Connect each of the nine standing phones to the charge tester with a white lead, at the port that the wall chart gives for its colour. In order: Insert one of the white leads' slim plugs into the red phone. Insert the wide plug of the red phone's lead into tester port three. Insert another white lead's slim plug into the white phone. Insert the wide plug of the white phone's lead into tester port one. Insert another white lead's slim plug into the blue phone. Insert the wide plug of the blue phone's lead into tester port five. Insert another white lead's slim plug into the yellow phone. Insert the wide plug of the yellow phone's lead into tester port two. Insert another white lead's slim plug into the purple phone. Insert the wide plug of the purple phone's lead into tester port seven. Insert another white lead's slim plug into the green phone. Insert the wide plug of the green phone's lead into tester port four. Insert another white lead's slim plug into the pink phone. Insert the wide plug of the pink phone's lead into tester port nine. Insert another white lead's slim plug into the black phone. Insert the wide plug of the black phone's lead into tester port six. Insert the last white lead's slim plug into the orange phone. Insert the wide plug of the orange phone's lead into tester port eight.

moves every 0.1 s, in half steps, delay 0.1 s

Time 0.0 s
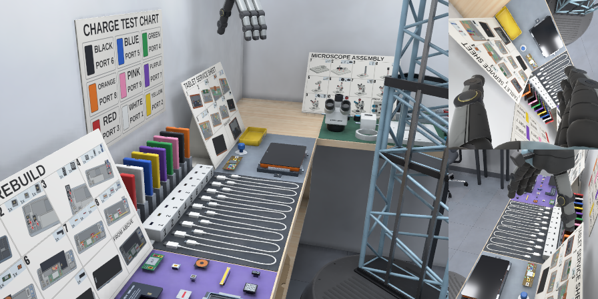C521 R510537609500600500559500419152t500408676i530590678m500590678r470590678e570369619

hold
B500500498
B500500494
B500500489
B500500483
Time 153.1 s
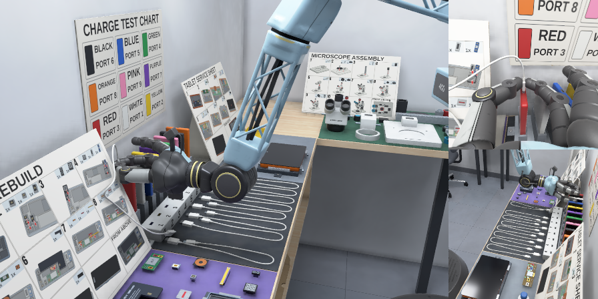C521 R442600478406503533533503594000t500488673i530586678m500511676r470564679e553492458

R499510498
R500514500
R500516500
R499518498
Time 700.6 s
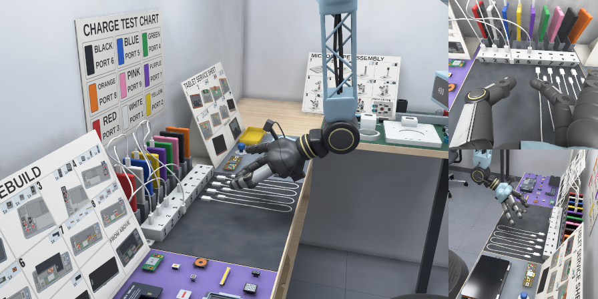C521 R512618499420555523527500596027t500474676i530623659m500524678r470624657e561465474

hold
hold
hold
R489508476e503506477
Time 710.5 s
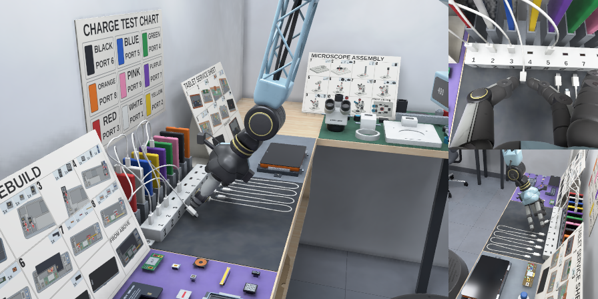C521 R485630497447583517529500596018t500478675i530621660m500519677r470622660e560464480

R479510507491502468500
R479512507489500469500
R480512505490500471500
R485512506495502482500
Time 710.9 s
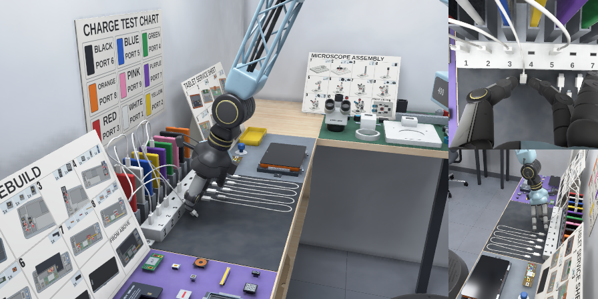C521 R481633497467594511530500595021t500477676i530622660m500521678r470622660e559467477

R494516501
R498514501
R498510504
hold
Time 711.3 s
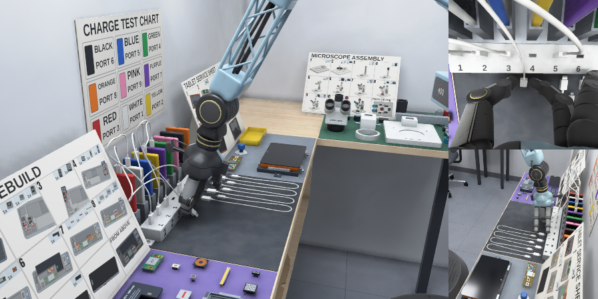C521 R479636498475596509531500595021t500477676i530622660m500521678r470622660e557472475

hold
hold
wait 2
R498502501t500503500i500503497m500497500r500503497
Rt500505500m500495500
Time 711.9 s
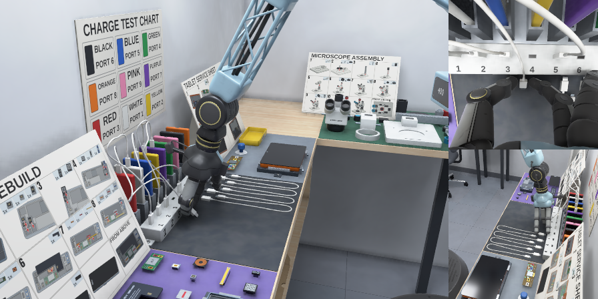C521 R479637498474596509531500595021t500477676i530622660m500521678r470622660e556473476

R498502501
Rt500505500m500495500
Rt500501500m500498500
Rt500507497i500502498m500487495r500502499
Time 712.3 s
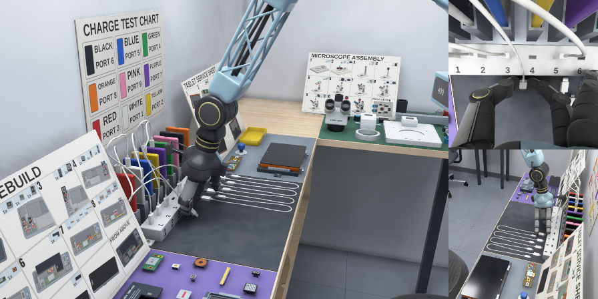C521 R479637498474596509531500595013t500481676i530621660m500517679r470621660e556473476

Rt500514493i500498501m500476488r500498502
Rt500520491i500495504m500469484r500494505
R500498500i500493505r500492506
Ri500494504r500492506
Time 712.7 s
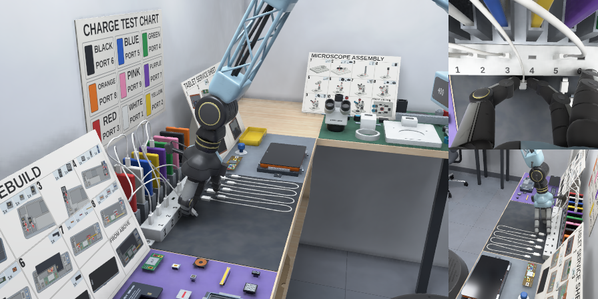C521 R479637499474596509531499595010t500482675i530616665m500515677r470618663e556473476

Ri500495504r500493505
R500502500499500498500i500497502r500492505
R499498498i500497502m500470485r500492505
R501492497r500493504
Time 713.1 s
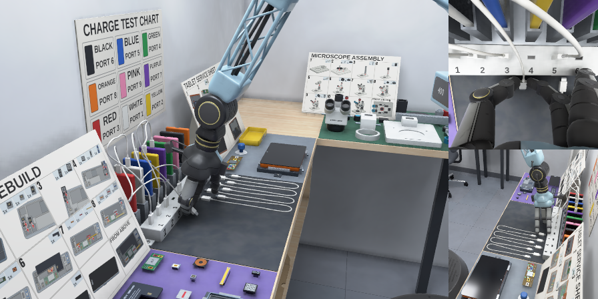C521 R479637499475596510531498595010t500483675i530611669m500515677r470609669e556473474

R505480497r500493504
R506474499
R504480500r500495503
hold
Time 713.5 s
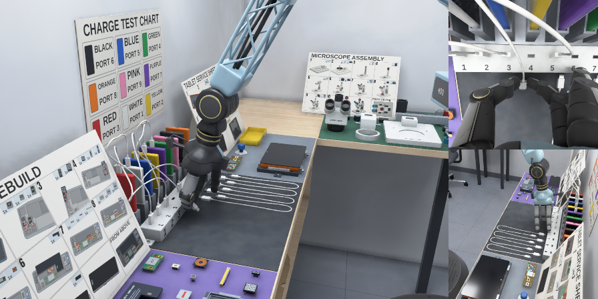C521 R480632498475596509531499595010t500482675i530605672m500515677r470601674e558470474

hold
hold
hold
R504492500505506513500t500522490m500465481
R509484500510512526500t500523489m500464480
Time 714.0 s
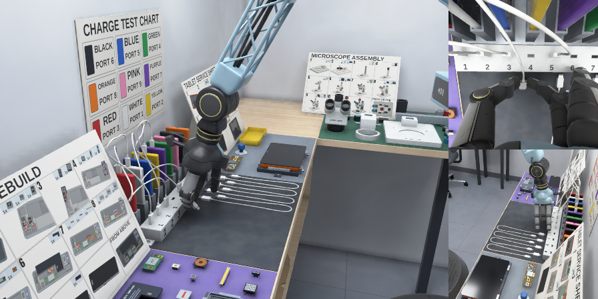C521 R480632498475596509531499595010t500482675i530604673m500515677r470599675e558469475

R513480502513516532500
R512480509515518531500
R513480515515518531500
R516480521517516530500e517504445
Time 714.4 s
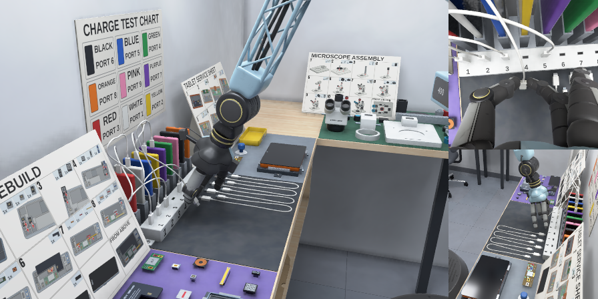C521 R481628500458588520541499591009t500483675i530604673m500515677r470599675e562465468

R520480535518516531500e514512444
R521480546519516530500e508518454
R524480562518512529500e497518479
R524482579516508525500
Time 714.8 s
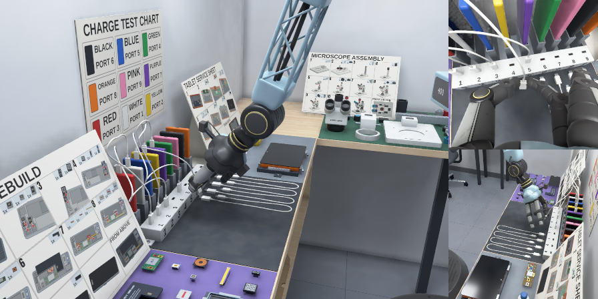C521 R485624507443574536552499585009t500483675i530604673m500515677r470599675e565467459

R520488585515500522500
R514494586514492520500
R508498583512484521500e464534557
R501500571511476524500
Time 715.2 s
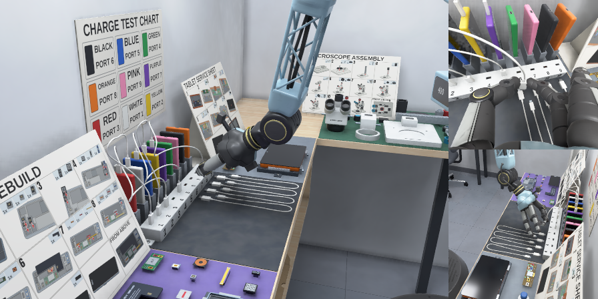C521 R489620524432560543553498585009t500483675i530604673m500515677r470599675e560470466

R494504547511472524500
R491504528509472520500
R493504513505482513500
hold
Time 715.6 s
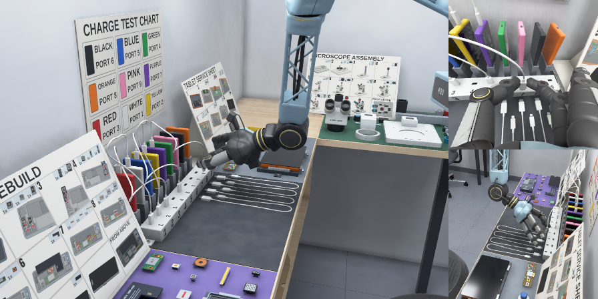C521 R487620535417545533536498593009t500483675i530604673m500515677r470599675e553479476

hold
R500500500i500506496r500508495
Rr500514492
Rr500514491
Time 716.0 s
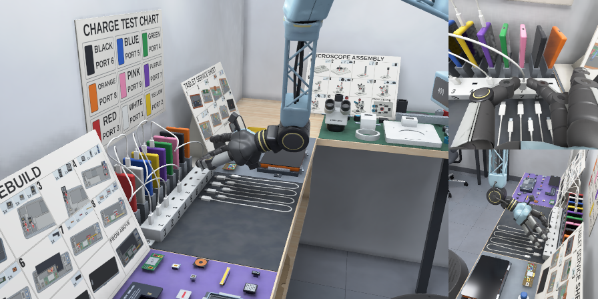C521 R487620535415543531534499594009t500483675i530605672m500515677r470600675e552481477

Ri500506496r500514490
Ri500506496r500505496
hold
Ri500505496r500506496
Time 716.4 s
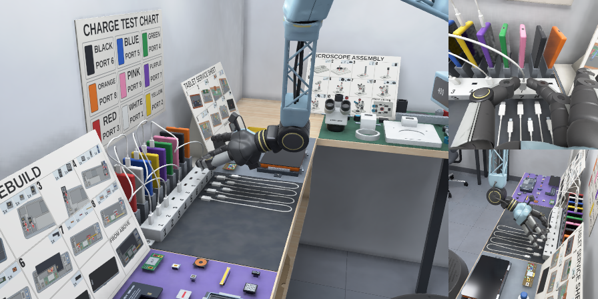C521 R487620535415543531534499594009t500483675i530610669m500515677r470613667e552481477

Ri500505496
hold
hold
Ri500506496r500509492
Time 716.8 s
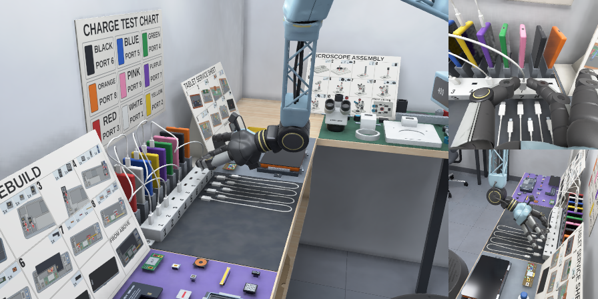C521 R487620535415543531534499594009t500483675i530613667m500515677r470617663e552481477

hold
Ri500505496
Ri500508493
Ri500509492
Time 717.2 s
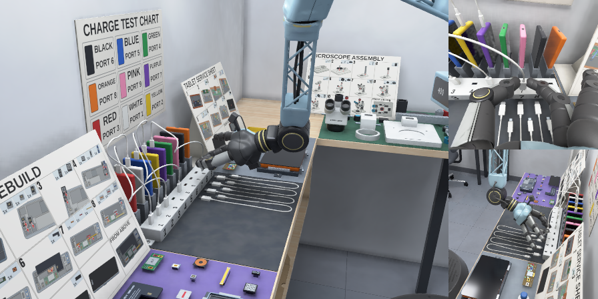C521 R487620535415543531534499594009t500483675i530618663m500515677r470625656e552481477

hold
hold
hold
hold
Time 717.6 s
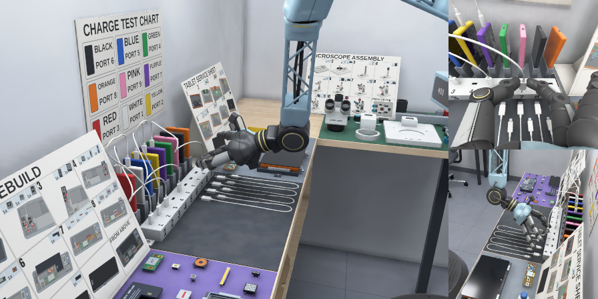C521 R487620535415543531534499594009t500483675i530626655m500515677r470626655e552481477

R485506506498498501500
R471512510
R466518512497498499500
R471518510
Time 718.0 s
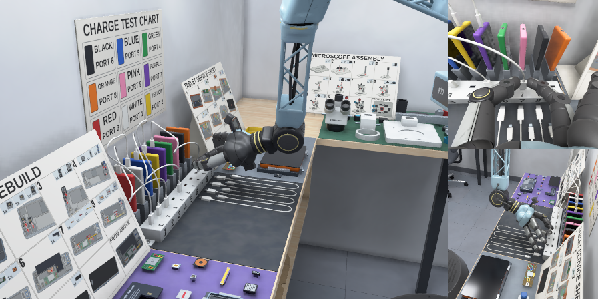C521 R483622536415543530533500594009t500483675i530626655m500515677r470626655e551483479

R477514508e493520499
R484510504e495516496
R493506499e497508499
R498502501e499500503
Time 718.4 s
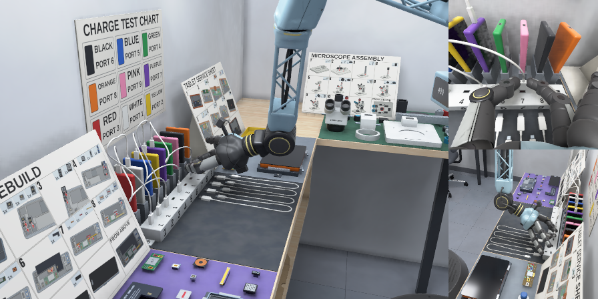C521 R478625538415543529532500595009t500483675i530626655m500515677r470626655e549487481

hold
hold
hold
R500504500501500497500
R500508500
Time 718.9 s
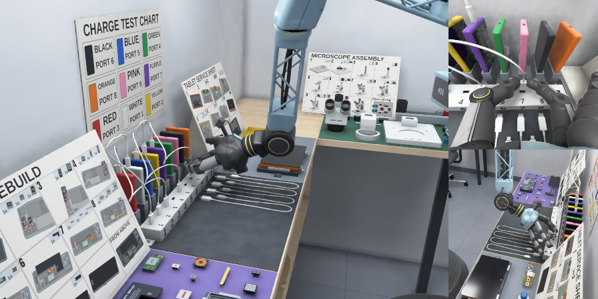C521 R478625538415543529533500595009t500483675i530626655m500515677r470626655e549487481

hold
R500502500
hold
hold
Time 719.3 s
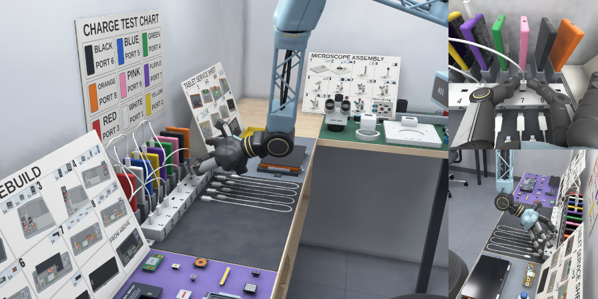C521 R478626538415544529533499595009t500483675i530626655m500515677r470626655e549487481

hold
R502500499
R502502499
R502506499
R498506501
R498504501
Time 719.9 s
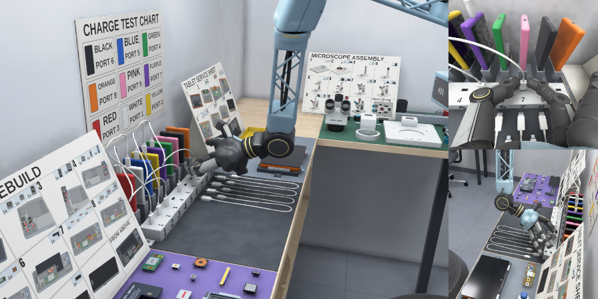C521 R479627538415544529533499595009t500483675i530626655m500515677r470626655e549488481

R498504501
hold
hold
R500502500
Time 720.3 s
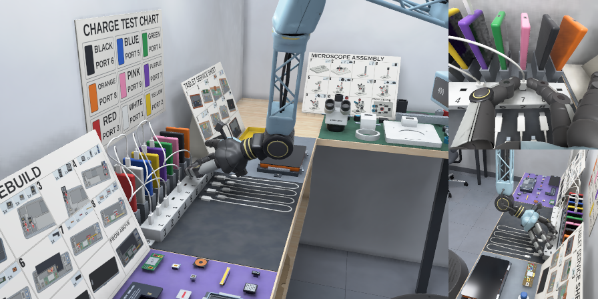C521 R478628538415544529533499595009t500483675i530626655m500515677r470626655e548489481

hold
hold
R501504502
R500506500
R500506500
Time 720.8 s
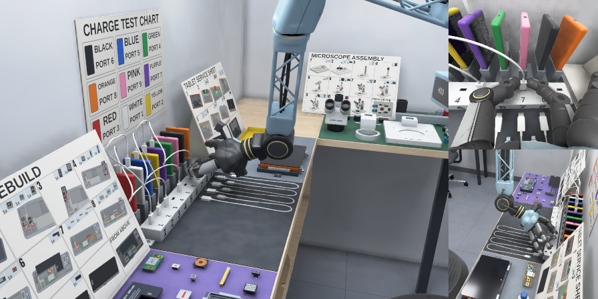C521 R478628538415544530533499595009t500483675i530626655m500515677r470626655e548489481

hold
hold
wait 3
R500508500
R500512500
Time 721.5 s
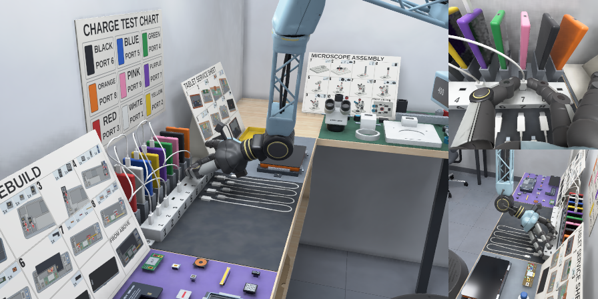C521 R478628538415544530533499595009t500483675i530626655m500515677r470626655e548489481

R500514500
R500514500
R502514499
R502514499
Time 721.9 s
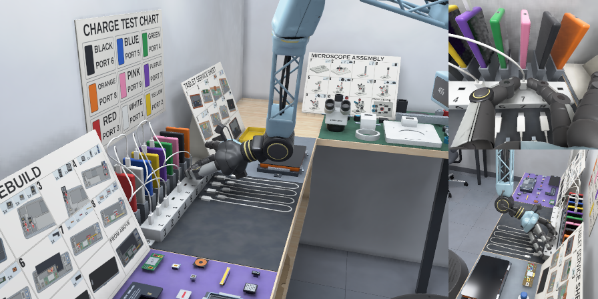C521 R478629538415543530533499595009t500483675i530626655m500515677r470626655e548490481

R500514500
hold
hold
R500502500
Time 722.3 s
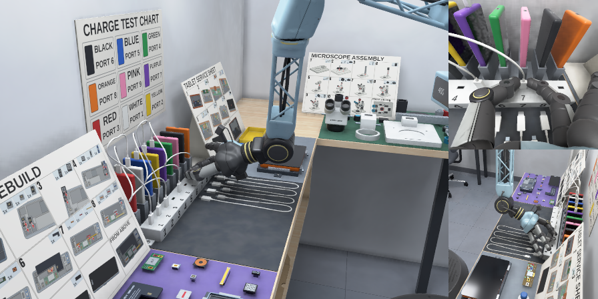C521 R478630538415543530533499595009t500483675i530626655m500515677r470626655e547491481

R500498500
hold
hold
hold
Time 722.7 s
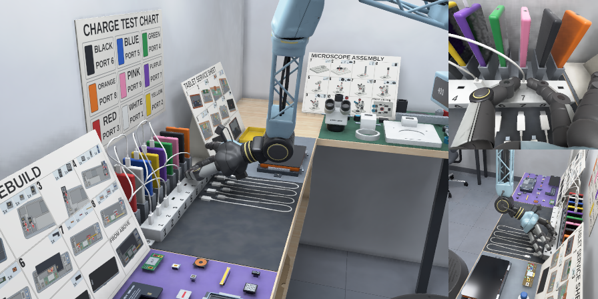C521 R478630538415544530533499595009t500483675i530626655m500515677r470626655e548491481

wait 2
Rt500493502m500507500
Rt500489503
Rt500486504m500506499
Rt500491502m500506499
Rt500501500m500501501
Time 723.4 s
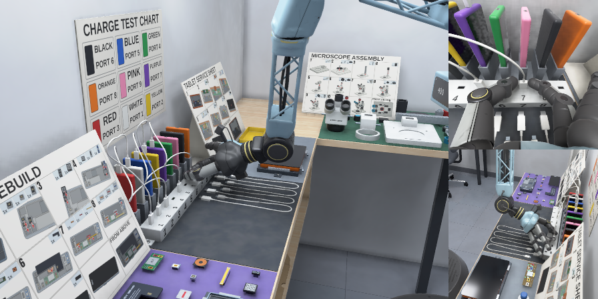C521 R478630538415544529532499595022t500475677i530626655m500521677r470626655e548491481

Rt500506498m500499501
Rt500507498
hold
hold
